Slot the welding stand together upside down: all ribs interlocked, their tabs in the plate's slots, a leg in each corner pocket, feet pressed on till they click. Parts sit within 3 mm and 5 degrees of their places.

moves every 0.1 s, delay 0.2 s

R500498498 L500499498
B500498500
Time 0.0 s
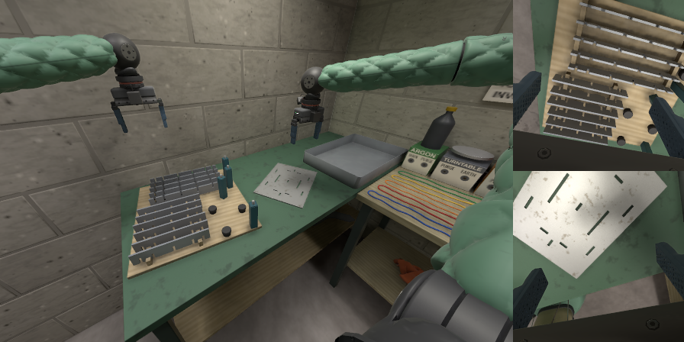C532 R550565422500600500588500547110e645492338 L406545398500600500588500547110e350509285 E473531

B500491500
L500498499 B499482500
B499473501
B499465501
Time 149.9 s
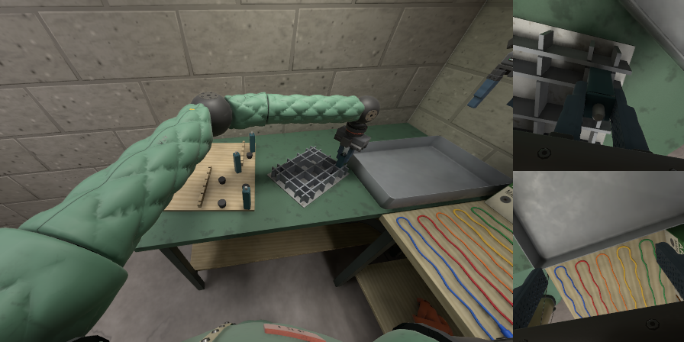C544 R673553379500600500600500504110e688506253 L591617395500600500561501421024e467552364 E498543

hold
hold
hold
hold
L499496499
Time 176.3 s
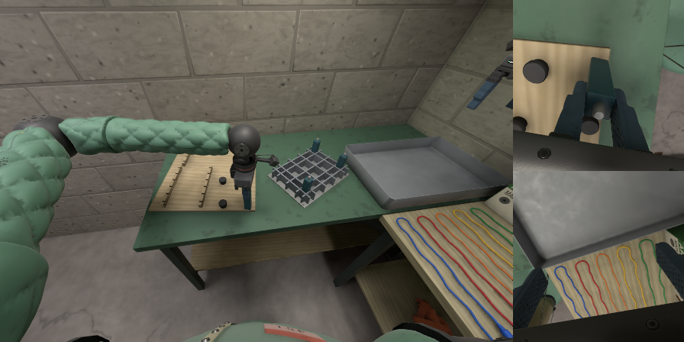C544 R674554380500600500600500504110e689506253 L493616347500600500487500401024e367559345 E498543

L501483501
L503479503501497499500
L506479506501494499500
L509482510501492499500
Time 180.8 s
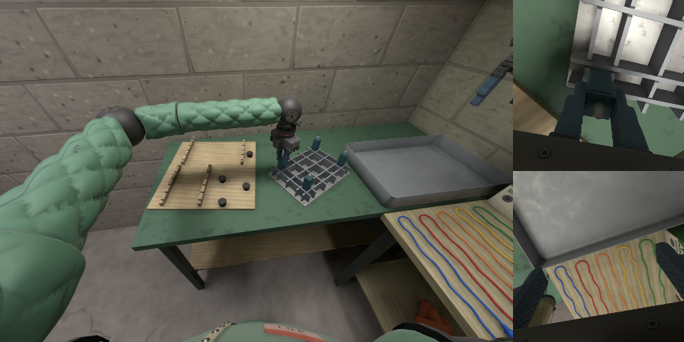C544 R674551379500600500600500504110e688505253 L527615389500600500561500421024e403560361 E498543

L499500499500500500528
hold
hold
hold
hold
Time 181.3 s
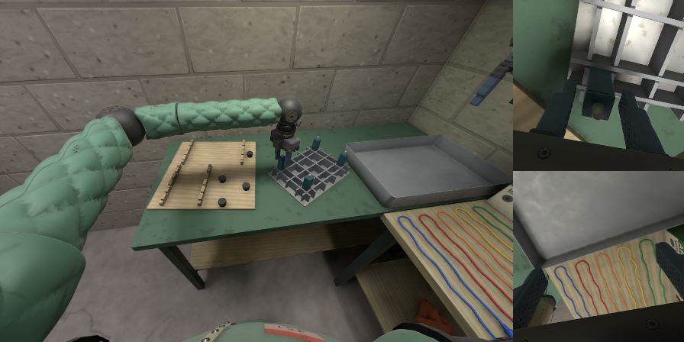C544 R674551379500600500600500504110e688505253 L526616389500600500561500421052e403560361 E498543

hold
L499494499
L499485499e506494502
L499477499e504487502
L499471499
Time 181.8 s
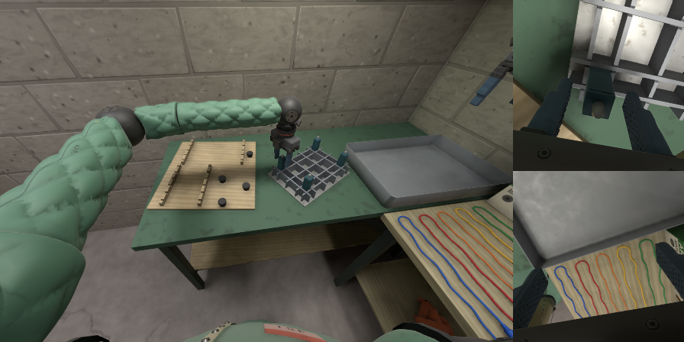C544 R674551379500600500600500504110e688505253 L526614389500600500561500421052e403560361 E498543

L498471500
L496474502500501500500
L493481505500503500500
L488488508500505500500
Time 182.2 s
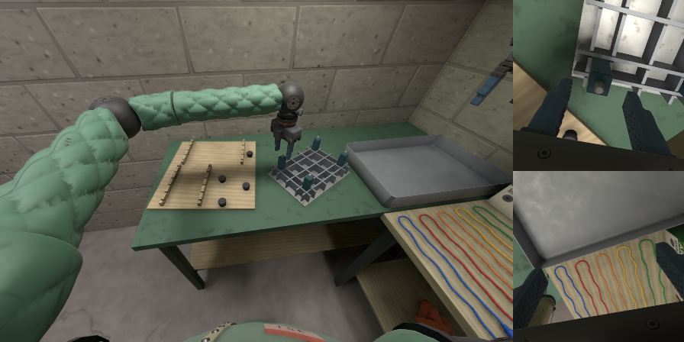C544 R674551379500600500600500504110e688505253 L526602389500600500561500420052e402552361 E498543

L485493512500506500500
L483499514500507500500
L480504516500509500500
L477508517500512500500
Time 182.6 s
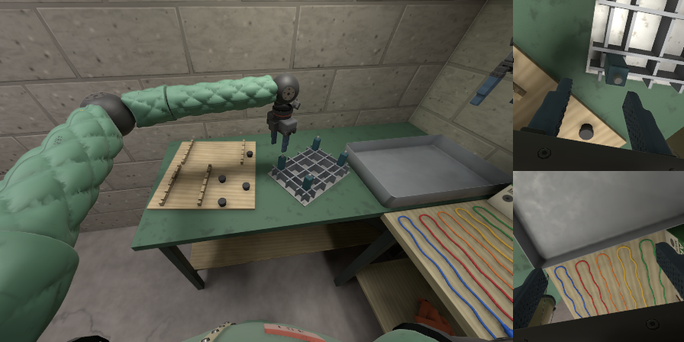C544 R674551379500600500600500504110e688505253 L521600394500600500554500416052e399551360 E498543

L476512519500514500500
L474515521500515500500e489507496
L472518523500517500500
L471520524500518500500
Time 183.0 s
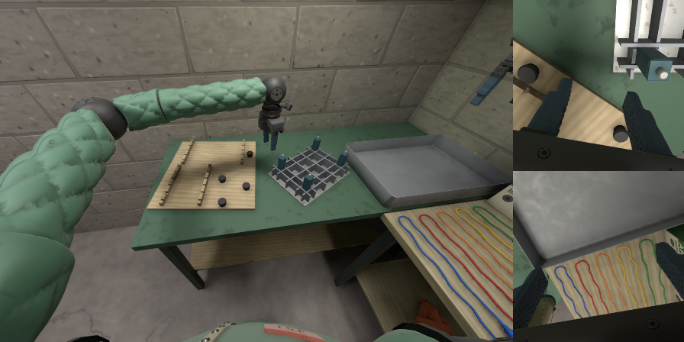C544 R674551379500600500600500504110e688505253 L511605402500600499537500407052e392554358 E498543

L471521524500517499500
L472521523501516499500
L474519520501513500500
L479517517501510500500
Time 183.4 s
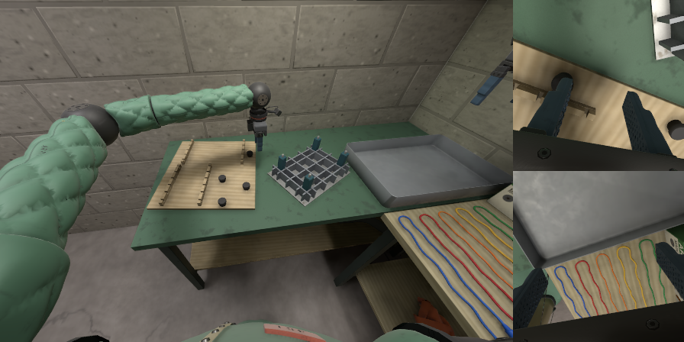C544 R674551379500600500600500504110e688505253 L501612411500600499516499401052e388557356 E498543

L485513512500505500500
L490509507500502500500
L494505503
L497501501
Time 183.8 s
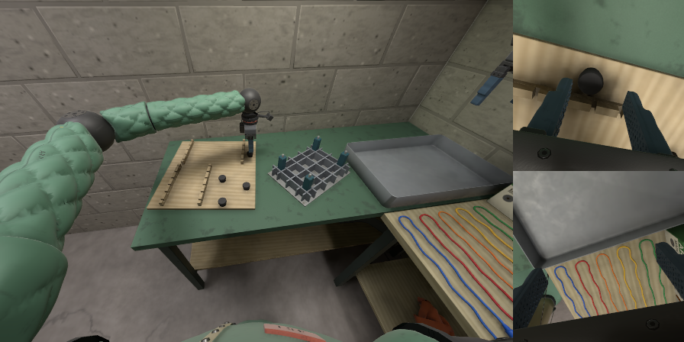C544 R674551379500600500600500504110e689505253 L493619418500600499504499400052e384560354 E498543

hold
hold
L499505501e507500503
L498511502e508505503
L498516502
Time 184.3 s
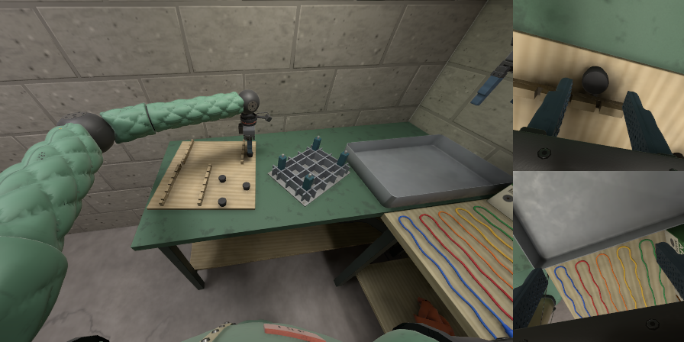C544 R674551379500600500600500504110e689505253 L493621418500600500504500400052e383561353 E498543

L499518500
L499517499
L499513498
L499507498
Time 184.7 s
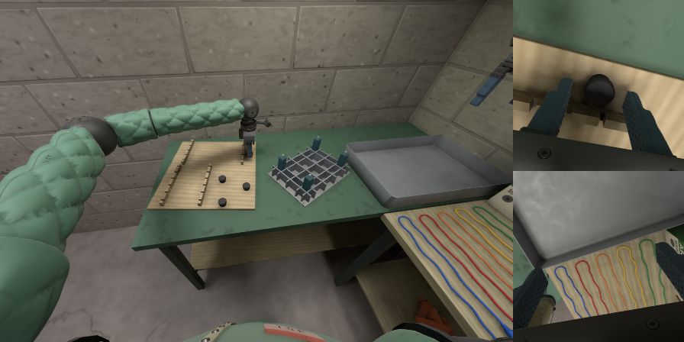C544 R674551379500600500600500504110e689505253 L492628419500600499504499400052e384564353 E498543

hold
hold
L499499499500500500460
L499499499500500500460
L499499499500500500460
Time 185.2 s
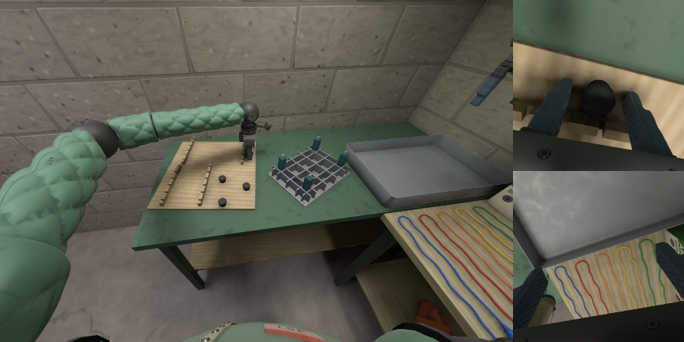C544 R674551379500600500600500504110e689505253 L492631419500600500504500400052e384566353 E498543

L499498500501500500460
L499498499501500500490
L499498499500500500490
L500498499500500500490
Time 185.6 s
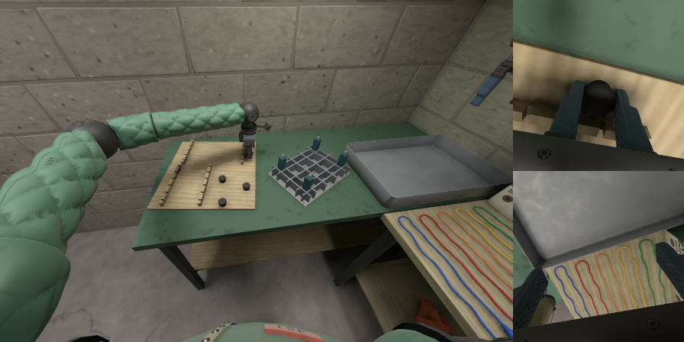C544 R674551379500600500600500504110e689505253 L492632419500600500504500400029e384566353 E498543

hold
hold
L499499499
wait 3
L500489499
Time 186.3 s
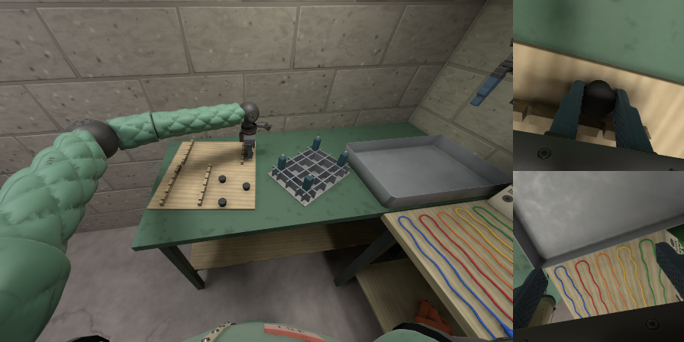C544 R674551379500600500600500504110e689505253 L492632419500600500504500400029e384566353 E498543

L501481498
L505475497
L510475496500501500500e513488507
L517475495
L522476494500501500500
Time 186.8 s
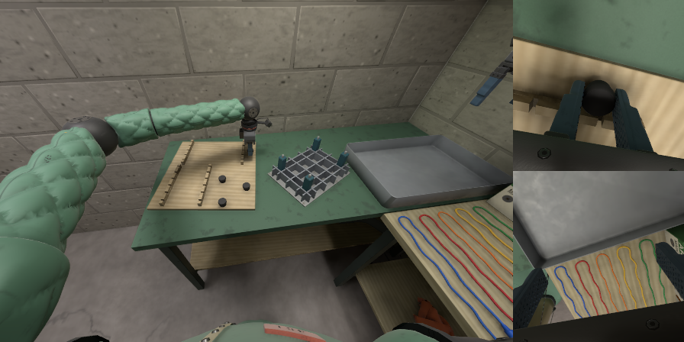C544 R674551379500600500600500504110e689505253 L494625419500600500504500400029e385562354 E498543

L527479491
L530480491500502500500
L537482489
L542483488500502500500e539495513
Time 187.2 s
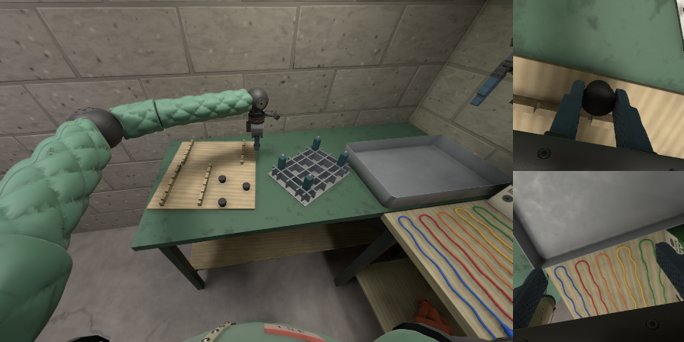C544 R674551379500600500600500504110e688505253 L503616416500600500502500400029e392558358 E498543

L547485486500503500500e543493513
L550486486500503499500e545494512
L553487485500503499500
L555488485500503500500
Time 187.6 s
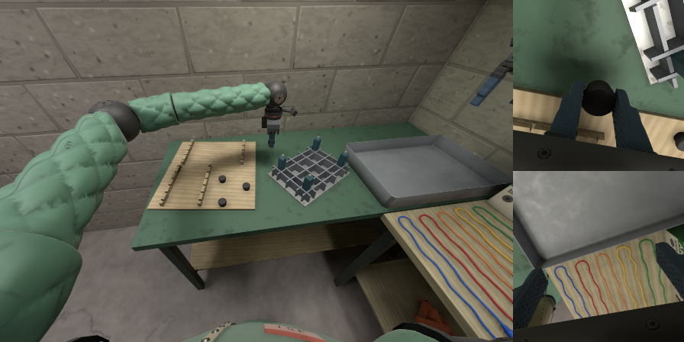C544 R674551379500600500600500504110e688505253 L522610412500600500498500400029e407555362 E498543

L556490484500503500500
L554491485500503499500
L555491484501503499500e555498504
L554491484501503500500e556494502
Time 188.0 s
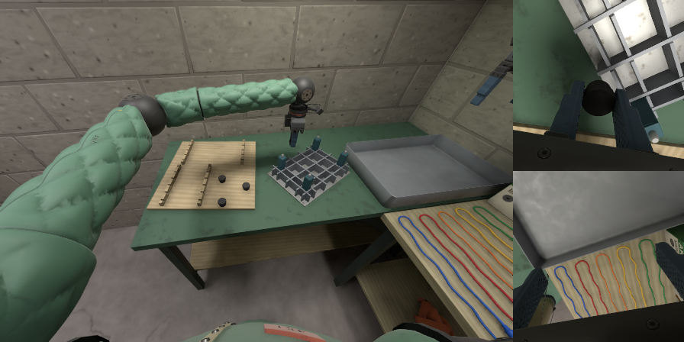C544 R673551379500600500600500504110e688505253 L544605406500600499494499400029e427554366 E498543

L554490484501503500500
L554492485
L551490486500502499500
L545493487500502499500e552497495
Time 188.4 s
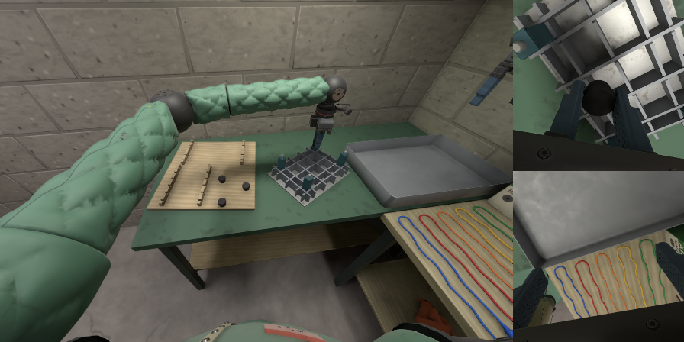C544 R673551379500600500600500504110e688505253 L565603401499600500490500400029e443551367 E498543

L538495488e546497494
L531496490501501500500e540500494
L521500493
L512502496
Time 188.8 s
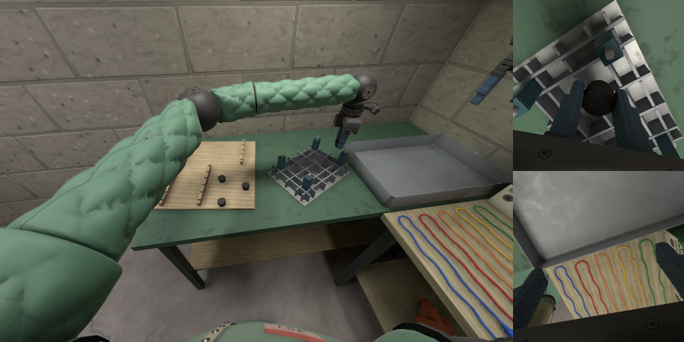C544 R673551379500600500600500504110e687504253 L586600396500600500488500401029e464549364 E498543

hold
L500499499
hold
hold
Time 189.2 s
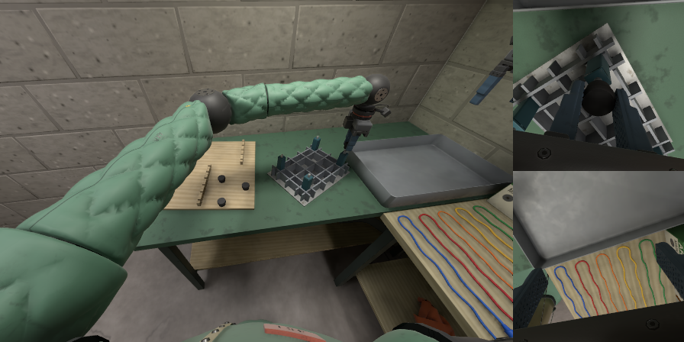C544 R673551379500600500600500504110e687504253 L591601395500600500487500401029e467550364 E498543

L499503499
L498508499
L498510499
L499507500
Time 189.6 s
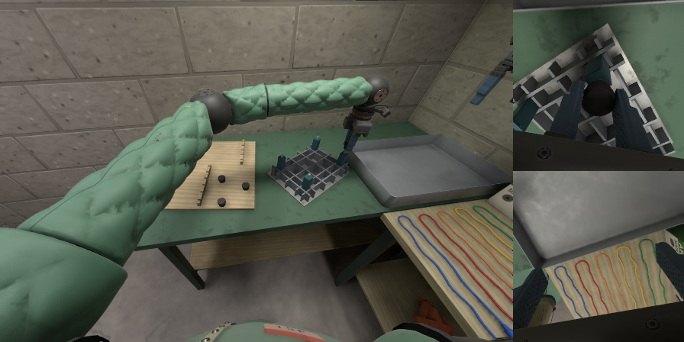C544 R673551379500600500600500504110e687504253 L591603395500600500488500401029e467550364 E498543

L499507499
L499509499
L499511499
L499511499
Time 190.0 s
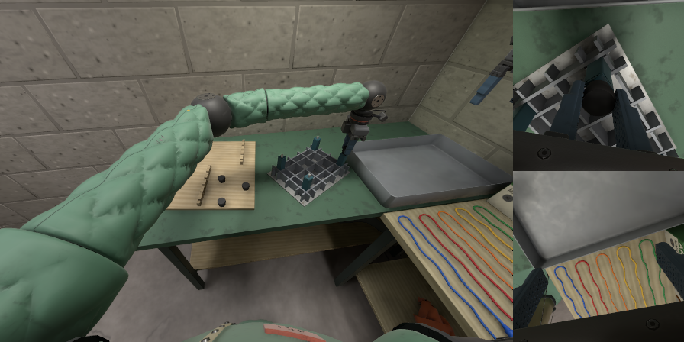C544 R673551379500600500600500504110e687504253 L590607395500600500488500401029e467553364 E498543

L499514499
L499517499499500500500
L499517499
hold
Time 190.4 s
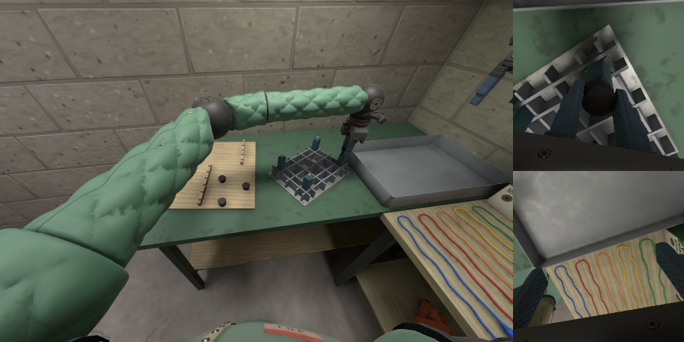C544 R673551380500600500600500504110e688505254 L591608396500600501488501401029e468554365 E498543

L499511499
L499505499e505502498
L499499499
L499494499
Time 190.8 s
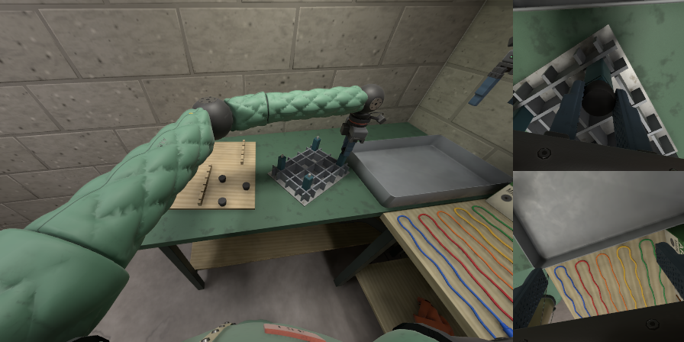C544 R673552380500600500600500504110e688505255 L591609396500600500488500401029e468555365 E498544

L498493498
hold
L498494498
hold
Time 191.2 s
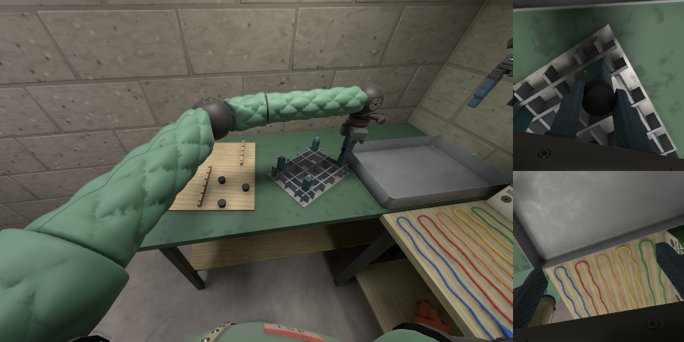C544 R673553379500600500600500504110e687505253 L590609395500600499488499401029e467555363 E498543

hold
hold
L499500499
L499502499
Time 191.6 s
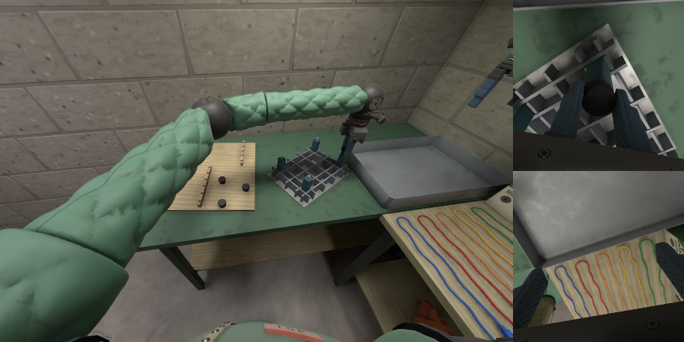C544 R673553379500600500600500504110e688505253 L590608395500600499488499401029e467555364 E498543

L499503499
L499502499
hold
hold
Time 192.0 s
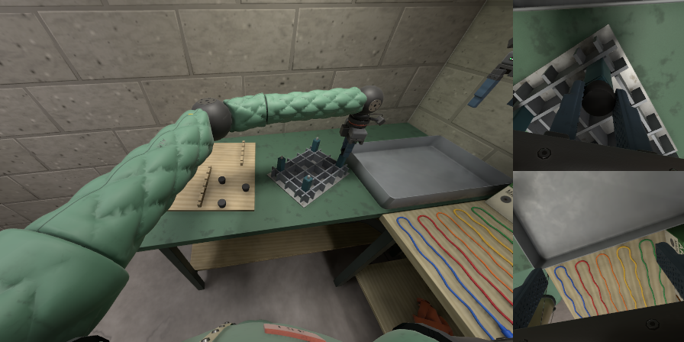C544 R673553379500600500600500504110e688505253 L590610395500600499488499401029e467556364 E498543

hold
L499500499500500500523
hold
hold
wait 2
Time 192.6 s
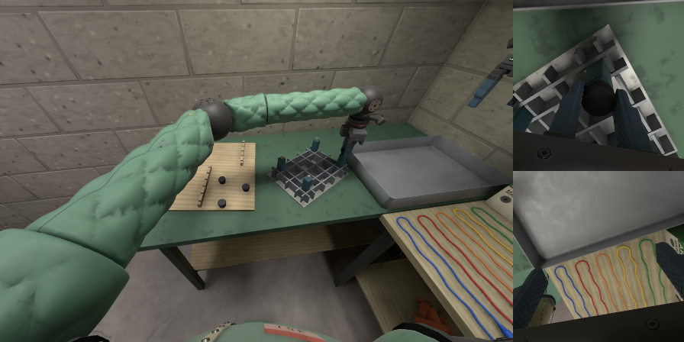C544 R673553379500600500600500504110e688505253 L590610395500600499488499401040e467556364 E498543

hold
L499493499
L499484499
L498477498
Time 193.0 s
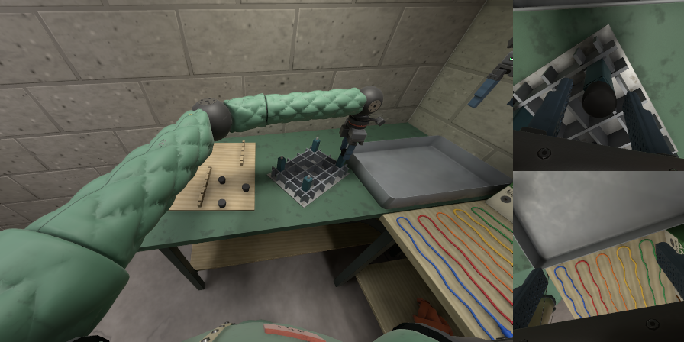C544 R673553379500600500600500504110e688505253 L590610395500600499488499401052e467556364 E498543

L496474498
L492476497
L487479496
L482483494500501500500e489493502
